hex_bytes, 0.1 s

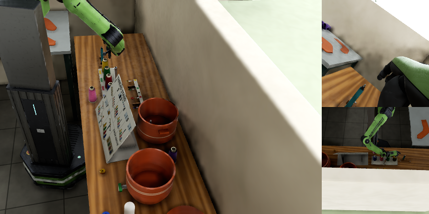R -261 1108 1699, -19 87 46, -39 -49 78, 67, tips 15 -9 123, 15 102 124, 6 44 74, -10 40 66. Camera 1316, 6 69 72, 100 -9 0

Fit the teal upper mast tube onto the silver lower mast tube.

81986384F8477528148AC80080C7FC7FF7F3800800800800800800800
